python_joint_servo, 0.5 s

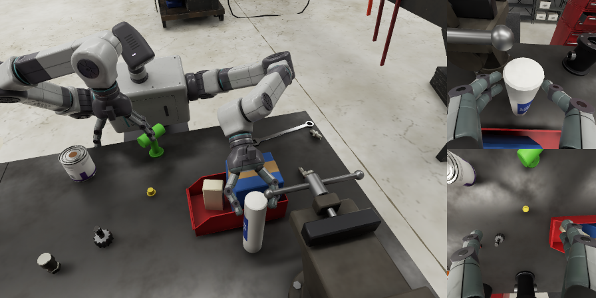R joints 159 19 -93 86 135 -106 -18, 551 -33 1151, 0 0 -100, 0 100 0, 126, tips 0 -75 146, 12 74 147, -12 74 147. L joints -30 130 70 88 -103 56 -47, 811 267 1092, 85 0 -53, 0 -100 0, 66, tips 0 43 146, 12 -41 147, -12 -40 147. Torso joints 88. Camera 1171 127 1674, -69 13 -71, 22 97 -3
right.servo_j([2.774, 0.339, -1.615, 1.494, 2.354, -1.844, -0.321])
right.gripper.move(0.126)
right.move_thumb(0.000, -0.075, 0.146)
right.move_index(0.012, 0.074, 0.147)
right.move_middle(-0.012, 0.074, 0.147)
left.servo_j([-0.520, 2.263, 1.230, 1.528, -1.793, 0.975, -0.816])
left.gripper.move(0.066)
left.move_thumb(0.000, 0.043, 0.146)
left.move_index(0.012, -0.041, 0.147)
left.move_middle(-0.012, -0.040, 0.147)
torso.move(0.088)

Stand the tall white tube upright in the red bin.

left.gripper.move(0.035)
left.move_thumb(0.000, 0.023, 0.143)
left.move_index(0.012, -0.025, 0.145)
left.move_middle(-0.012, -0.025, 0.145)
